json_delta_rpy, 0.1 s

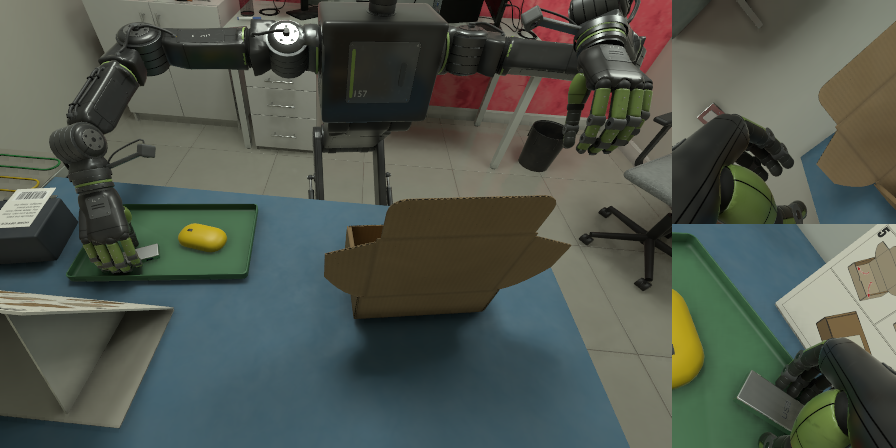R 429 -545 819, 2 1 -100, 95 30 2, 43, tips 15 16 124, 21 74 125, 4 74 125, -12 74 122, -27 76 109. L 492 214 1101, 41 -10 -91, -88 23 -42, 33, tips 15 -23 124, 21 -71 126, 4 -71 126, -13 -72 122, -27 -74 109. Base. Camera 883 -204 1367, -68 10 -73, 10 99 4

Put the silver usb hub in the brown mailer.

{"right": {"position": {"x": 0.8, "y": 0.1, "z": 0.5}, "grip": 0.36, "thumb": {"thumb_x": 0.0, "thumb_y": 1.2, "thumb_z": 0.0}, "index": {"index_x": 0.0, "index_y": -1.7, "index_z": 0.0}, "middle": {"middle_x": 0.0, "middle_y": -1.6, "middle_z": 0.0}, "ring": {"ring_x": 0.0, "ring_y": -1.7, "ring_z": 0.0}, "little": {"little_x": 0.0, "little_y": -1.7, "little_z": 0.0}}}
